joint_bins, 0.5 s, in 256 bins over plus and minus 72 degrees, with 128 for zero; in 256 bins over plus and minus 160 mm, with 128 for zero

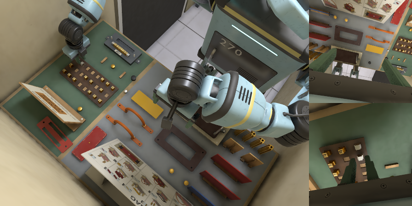R joints 68 76 -78 81 86 -68 96, 398 -574 53, 1 1 -100, -100 2 -1, 22. L joints 117 -2 -81 66 -78 104 -109, 459 -60 398, 0 0 -100, 0 -100 0, 110. Torso joints 504. Base. Camera 729 6 1115, -33 -16 -93, -62 78 9

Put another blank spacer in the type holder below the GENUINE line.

127 126 128 125 128 130 127 50 128 128 128 128 128 128 128 255 128 128 128 128
